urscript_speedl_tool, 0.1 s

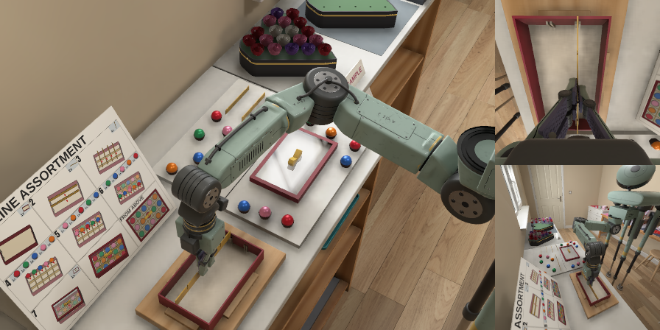R -91 1108 709, 0 100 0, -85 0 53, 1. Base. Camera 1183, 0 75 66, 100 0 0

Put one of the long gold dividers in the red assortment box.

speedl(in_tool([0.000, 0.000, 0.024, 0.00, 0.00, 0.00]), a=5)
rq_move(254)
set_base([0.000, 0.000, 0.00])
